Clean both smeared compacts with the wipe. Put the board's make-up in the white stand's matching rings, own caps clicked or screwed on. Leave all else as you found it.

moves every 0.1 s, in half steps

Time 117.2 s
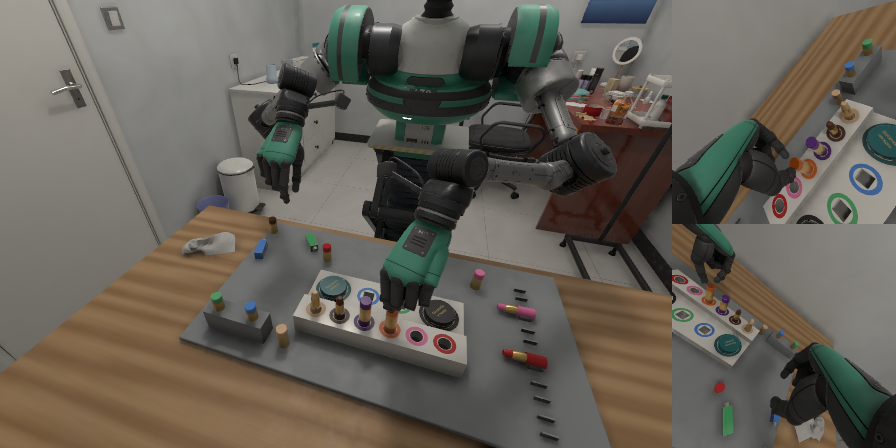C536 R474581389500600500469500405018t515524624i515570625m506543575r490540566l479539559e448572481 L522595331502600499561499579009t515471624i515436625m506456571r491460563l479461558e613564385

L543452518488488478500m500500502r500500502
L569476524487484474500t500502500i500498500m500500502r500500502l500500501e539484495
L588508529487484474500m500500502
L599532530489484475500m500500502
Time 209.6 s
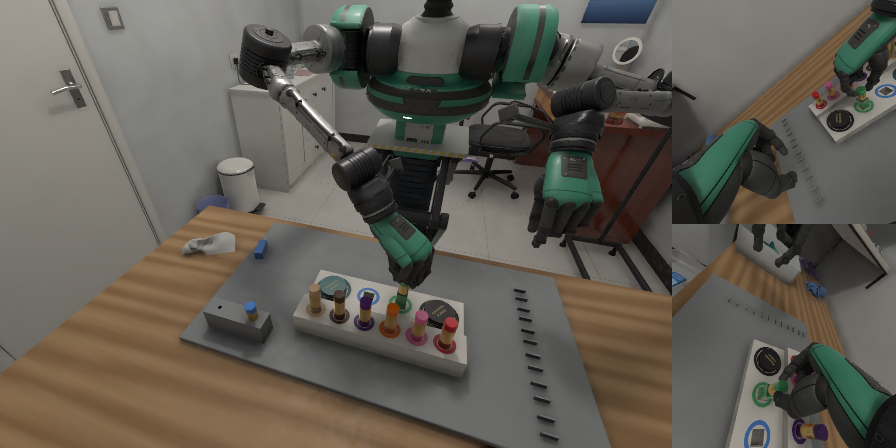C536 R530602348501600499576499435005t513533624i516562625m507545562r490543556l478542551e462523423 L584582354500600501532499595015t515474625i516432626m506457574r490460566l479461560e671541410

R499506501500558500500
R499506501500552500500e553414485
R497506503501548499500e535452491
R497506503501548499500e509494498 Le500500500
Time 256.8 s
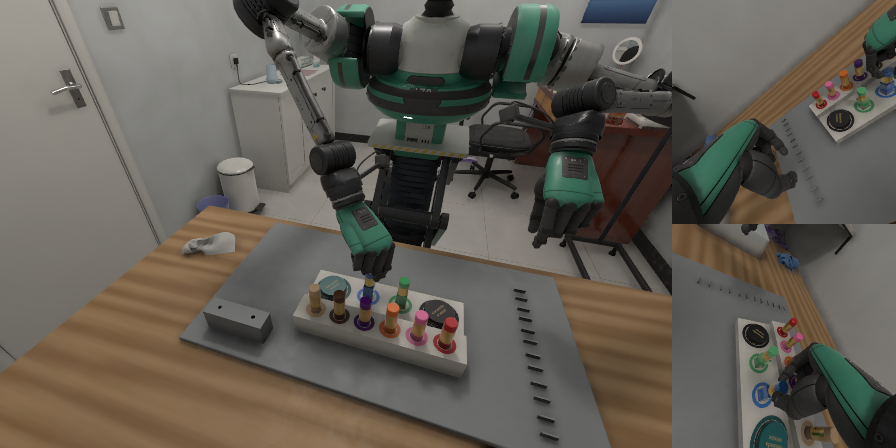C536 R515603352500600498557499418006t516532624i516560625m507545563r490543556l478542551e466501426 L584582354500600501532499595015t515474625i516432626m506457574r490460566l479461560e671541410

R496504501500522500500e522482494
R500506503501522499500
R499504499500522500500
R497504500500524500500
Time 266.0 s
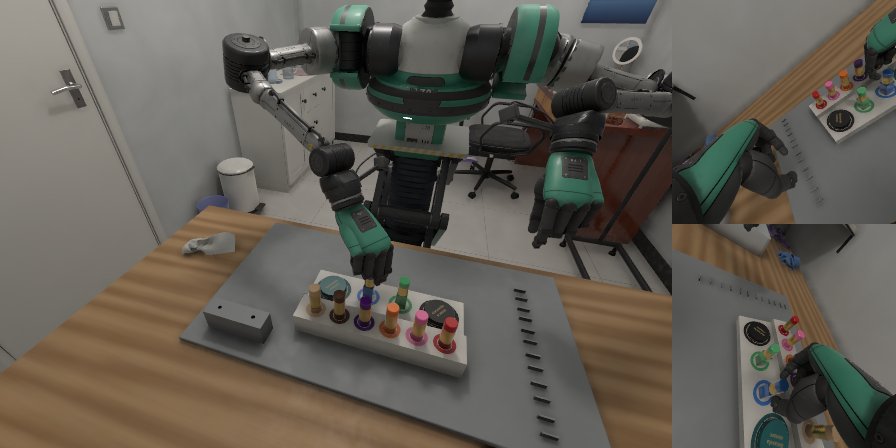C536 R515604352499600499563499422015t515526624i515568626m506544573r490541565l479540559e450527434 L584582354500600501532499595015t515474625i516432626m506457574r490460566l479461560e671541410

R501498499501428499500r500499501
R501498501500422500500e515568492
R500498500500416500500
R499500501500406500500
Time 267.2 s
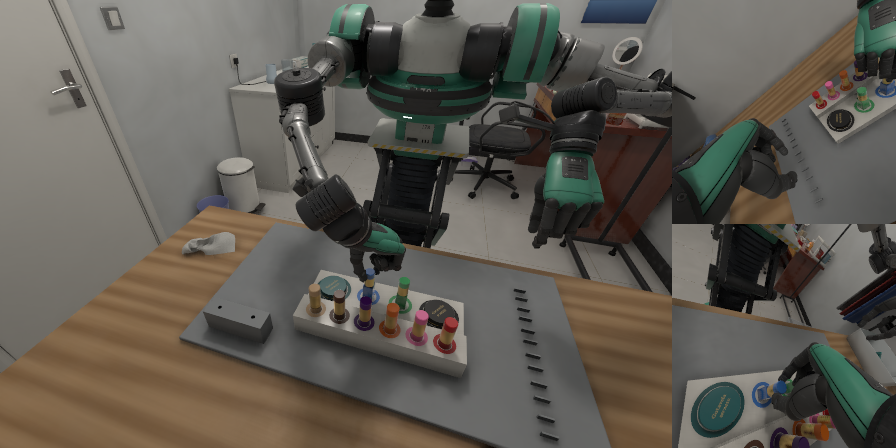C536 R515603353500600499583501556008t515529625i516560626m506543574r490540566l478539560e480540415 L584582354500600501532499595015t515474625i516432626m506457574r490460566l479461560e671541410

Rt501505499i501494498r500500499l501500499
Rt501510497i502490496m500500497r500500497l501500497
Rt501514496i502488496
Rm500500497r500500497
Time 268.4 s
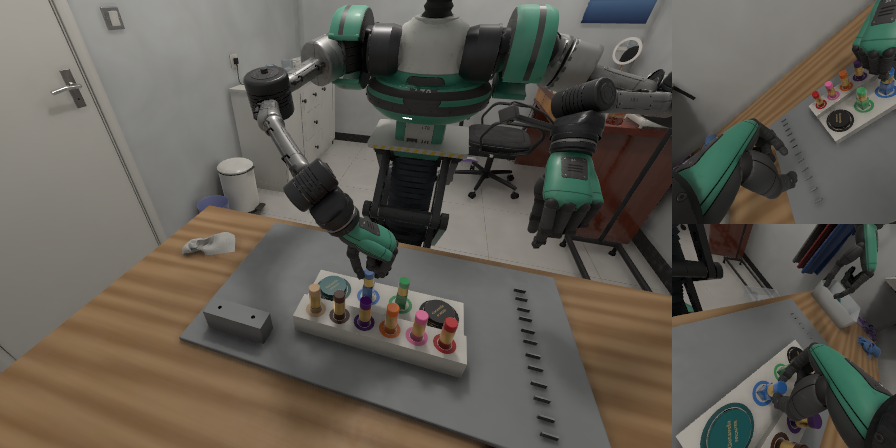C536 R515603352499600499600501496006t514530624i516559626m506544565r490540558l479540552e462541425 L584582354500600501532499595015t515474625i516432626m506457574r490460566l479461560e671541410

R499502501499604499500
R500502503499596499500m500501498r500501499l500501499
R500502503497588497500e461460532
R500502503497582497500
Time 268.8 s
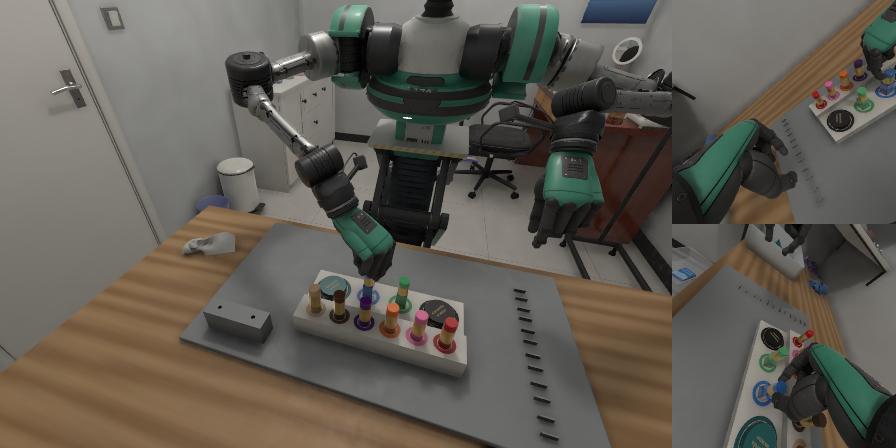C536 R515603352499600498577499436007t515530624i516559626m506545563r490541557l478541551e451535434 L584582354500600501532499595015t515474625i516432626m506457574r490460566l479461560e671541410

R499504501499578499500r499501499l500501499e485472513
R501504501501576499500
R501504501501580499500
R500504500500584500500
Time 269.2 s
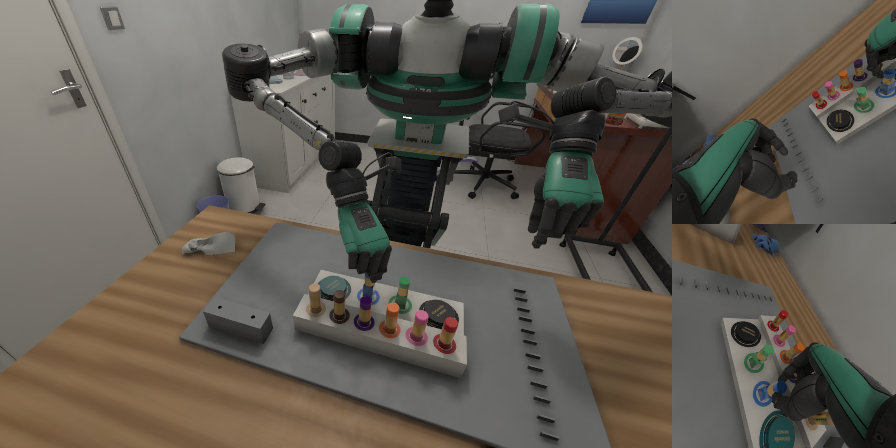C536 R515603353500600499534499406007t515530624i516559626m506545563r490542556l478542551e449532435 L584582354500600501532499595015t515474625i516432626m506457574r490460566l479461560e671541410

R500504500499592501500
R500502500500600500500e534524467
R500502500500606500500
R499502499500608500500
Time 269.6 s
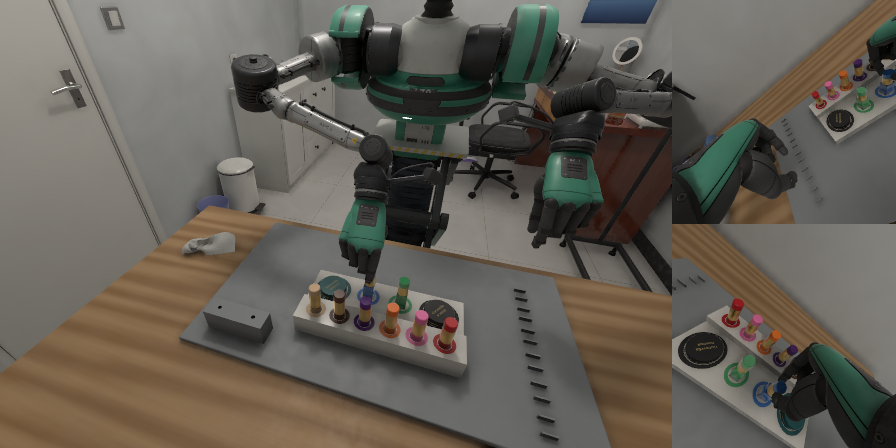C536 R514604352501600498467498406007t515530624i516559626m506545563r490542556l478542551e455537430 L584582354500600501532499595015t515474625i516432626m506457574r490460566l479461560e671541410

R500502500500610500500e575524446
R501502501501608501500t502512497i502488496r500501500
R501502501501596501500t501506499i501494498
R503502503501578501500t500499500i499500500r500499500
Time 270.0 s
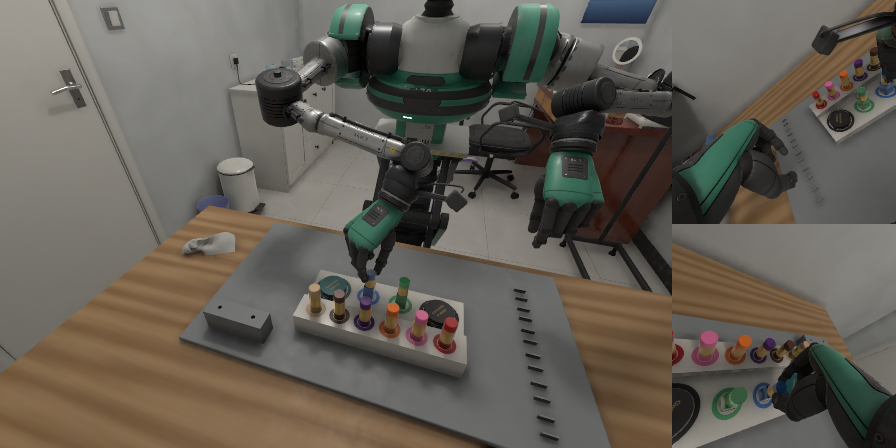C536 R515604352501600497418499442007t515530624i516559626m506545563r490543556l478542551e469542421 L584582354500600501532499595015t515474625i516432626m506457574r490460566l479461560e671541410

R500502503501552501500t500499500i500501500r500499500
R500502503501526501500t500498500i500502500
Rt500498500i500502500
R501500501t501497500i500503500
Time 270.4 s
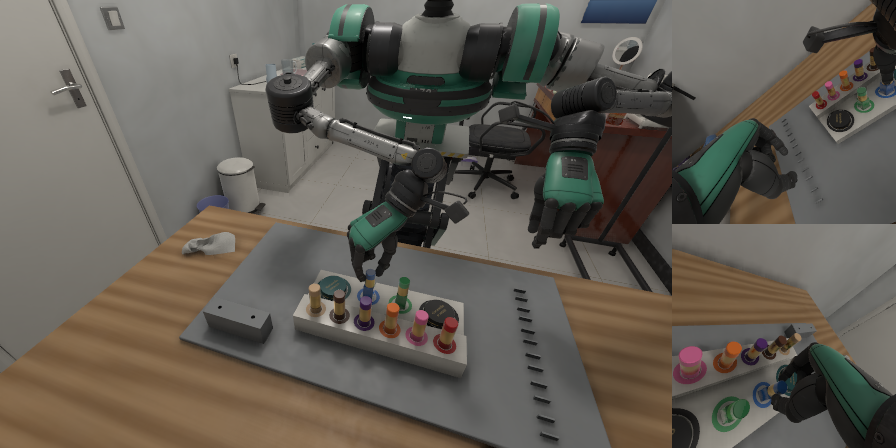C536 R514604352499600498407499463011t515528624i516562626m506545563r490542556l478542551e474544419 L584582354500600501532499595015t515474625i516432626m506457574r490460566l479461560e671541410

R501498501501486499500t500495500i499507500m500500502r500499504l500499501e490490501
R500498500500468500500t500497500m500499507l501498505
R499500499500444500500t499500500m500499505r500499507l500498504
R499500501501424501500t500501500m500499507l501499506
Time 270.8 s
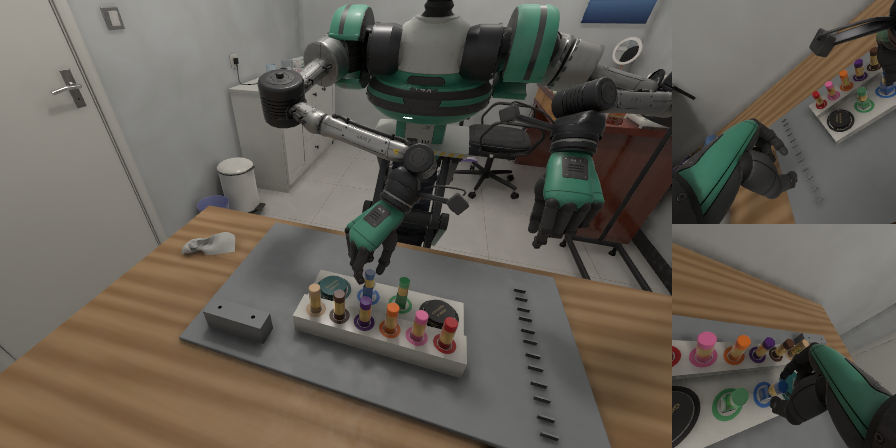C536 R515604352500600498420499440017t515525624i515569626m507544568r490540562l478540555e470542420 L584582354500600501532499595015t515474625i516432626m506457574r490460566l479461560e671541410

R499498501501410501500i500500499m500500505r500500504e431474537
R499498501500406500500m500500505l501500504
R500498500500406500500r500500502l500500502
R500500500500406500500r500500502e444476545
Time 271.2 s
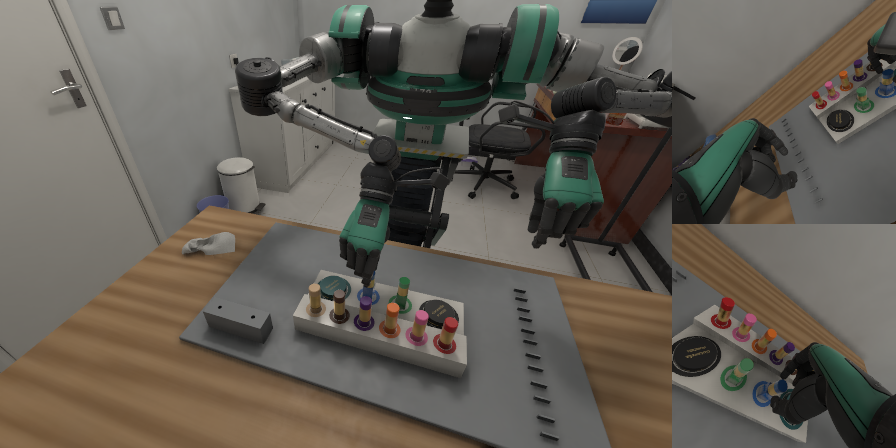C536 R515604352499600498472498404016t515525624i515569625m507543573r490540565l479539559e457538428 L584582354500600501532499595015t515474625i516432626m506457574r490460566l479461560e671541410

R500498500500406500500
R499498501501406499500i500501500
R499498501501416499500t500504500i500496500
R499498499500432500500e487478512
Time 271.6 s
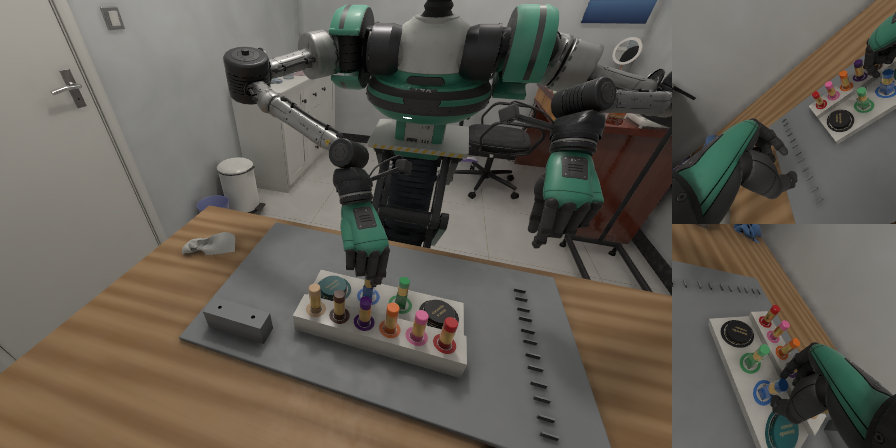C536 R515604353499600499532499405014t515527624i515568625m507544574r490540566l478539559e450533435 L584582354500600501532499595015t515474625i516432626m506457574r490460566l479461560e671541410

R500498497499456499500t500504500
R500498497499478499500t500504500i500496500
Ri500496500
Rt500503500i500496500
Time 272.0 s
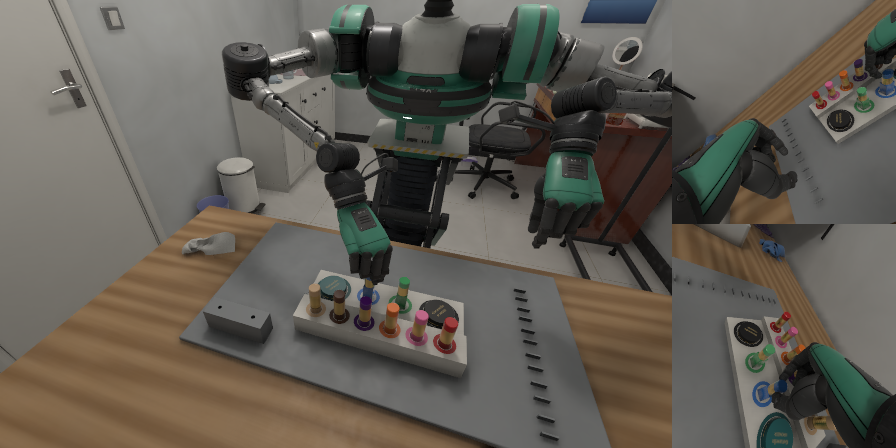C536 R515604352500600498546498411008t515531624i515563625m507544574r490540566l478539559e449531435 L584582354500600501532499595015t515474625i516432626m506457574r490460566l479461560e671541410

Rt500501500i501496500
Rt500503499i500497499
Rt500508498i501493498m500500498r500500498l501500499
Rt501513496i502489496m500500497r500500497l501500497
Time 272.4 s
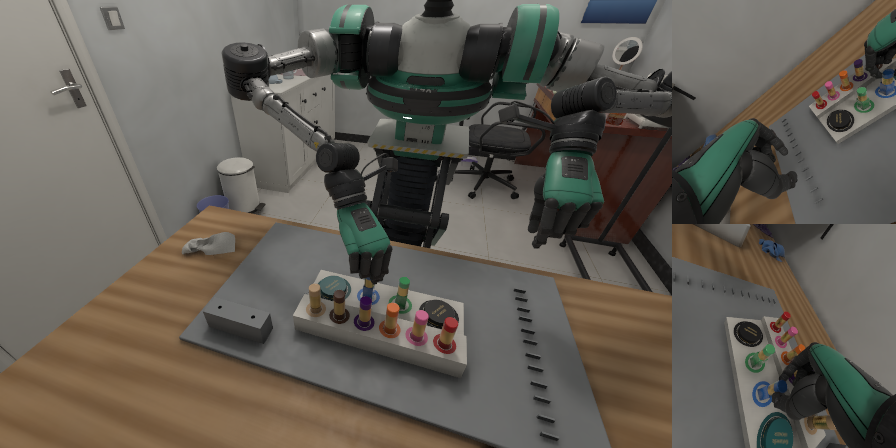C536 R515604352500600498545498411006t515532624i515562625m507544573r490540565l479539559e449532435 L584582354500600501532499595015t515474625i516432626m506457574r490460566l479461560e671541410

Rm500500497
Ri502488496m500500497r500500497
R499498501500502500500t502514496i502487496m500500497r500500497l500500498
R500498500500516500500t502519493i503481493m500500497l500500498
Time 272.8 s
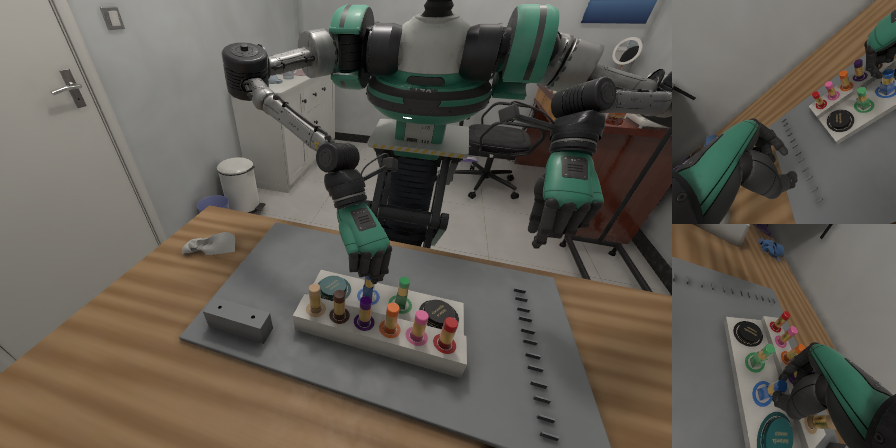C536 R514604352500600498544498410005t515532624i516561625m507544569r490540561l479540555e449532436 L584582354500600501532499595015t515474625i516432626m506457574r490460566l479461560e671541410

R500500500500532500500t502520493m500500497r500500497l501501498
R501502501500554500500i502480493m500500497l501501498
R501500501500568500500m500500497r500501497l500501498
R501500501500578500500t503520493m500500497l500500498e524516476
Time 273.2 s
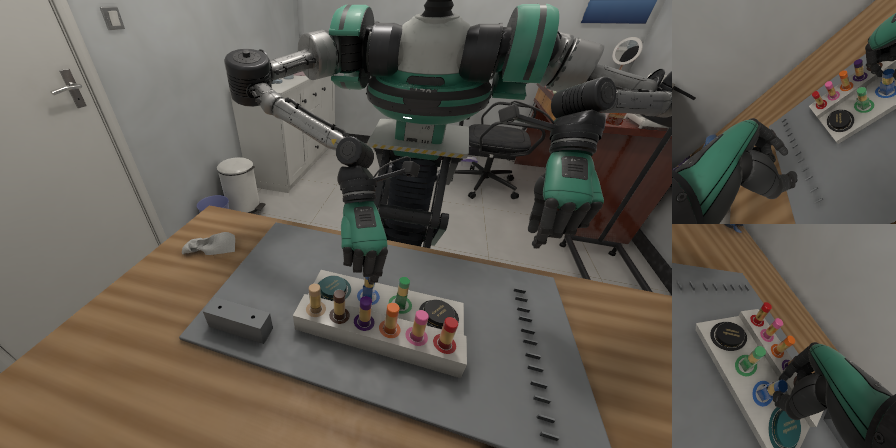C536 R515604353500600498508498400005t514533624i515561625m507544565r490541559l479541553e450534434 L584582354500600501532499595015t515474625i516432626m506457574r490460566l479461560e671541410

R500500500499578499500r500501498l500500498
R500500500499580499500
R500500500500580500500t505520493m500501499r500501499l500501499e548514460
R500500500500580500500
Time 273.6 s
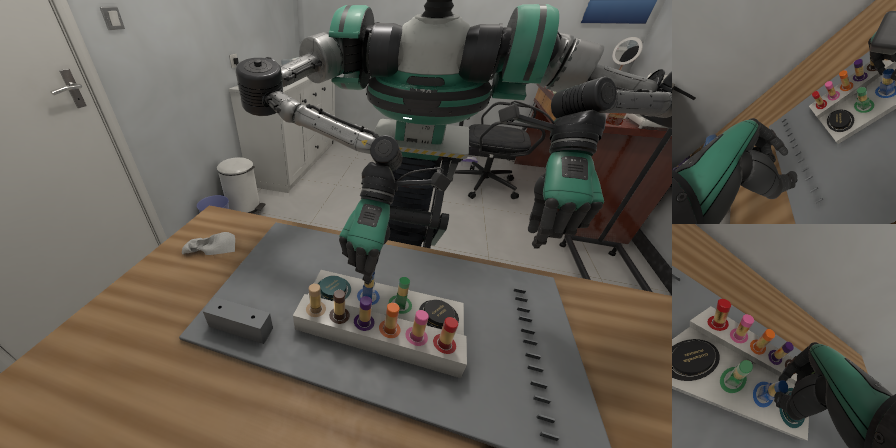C536 R515604352500600498455498411005t512533624i515561625m507544563r490541557l478541551e457538428 L584582354500600501532499595015t515474625i516432626m506457574r490460566l479461560e671541410

R499500501500578500500t508520493r499501499
R499502501500580500500
R499502501500578500500e563518465
R500502503500568500500t512521493i503482493r500501499
